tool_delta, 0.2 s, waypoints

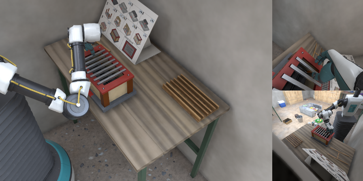R -223 889 1029, 16 97 16, -60 -3 80, 33, tips 15 23 125, 24 71 126, 6 71 126, -10 40 66, -22 40 58. Base. Camera 1071, 0 76 65, 100 0 0

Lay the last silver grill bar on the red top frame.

R489502451500500500517t500491500i500508500m500508500l500500500 B500500500
